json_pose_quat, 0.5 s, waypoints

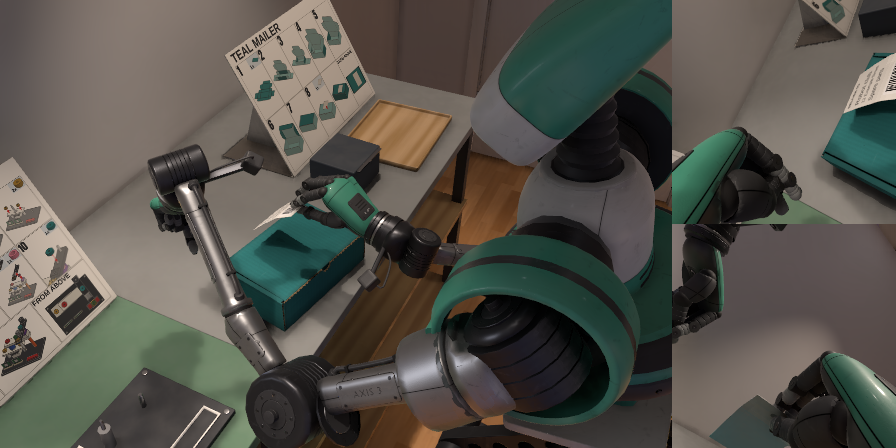R 496 -83 922, 90 -10 -43, 42 -4 90, 0, tips 14 40 125, 20 52 126, 4 52 126, -12 48 121, -27 49 109. L 589 77 924, -8 6 -99, -76 65 10, 0, tips 15 -67 113, 23 -43 122, 5 -37 118, -10 -44 56, -22 -42 51. Base. Camera 19 682 1635, 36 -68 -64, -89 -46 -1
{"right": {"position": [0.496, -0.083, 0.922], "rotation": [0.402, 0.628, 0.565, 0.354], "gripper": 0.000, "thumb": [0.014, 0.040, 0.125], "index": [0.020, 0.052, 0.126], "middle": [0.004, 0.052, 0.126], "ring": [-0.012, 0.048, 0.121], "little": [-0.027, 0.049, 0.109]}, "left": {"position": [0.589, 0.077, 0.924], "rotation": [0.024, 0.419, -0.907, -0.046], "gripper": 0.000, "thumb": [0.015, -0.067, 0.113], "index": [0.023, -0.043, 0.122], "middle": [0.005, -0.037, 0.118], "ring": [-0.010, -0.044, 0.056], "little": [-0.022, -0.042, 0.051]}, "base": [0.000, 0.000, 0.000]}

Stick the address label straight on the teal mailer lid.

{"right": {"position": [0.495, -0.083, 0.920], "rotation": [0.414, 0.646, 0.544, 0.340], "thumb": [0.014, 0.046, 0.123], "index": [0.020, 0.047, 0.124], "middle": [0.004, 0.049, 0.124], "ring": [-0.013, 0.048, 0.122]}, "left": {"position": [0.580, 0.034, 0.903], "rotation": [0.023, 0.416, -0.908, -0.047], "thumb": [0.019, -0.075, 0.107], "index": [0.019, -0.032, 0.116], "middle": [0.005, -0.034, 0.116], "ring": [-0.010, -0.043, 0.056], "little": [-0.022, -0.042, 0.052]}}
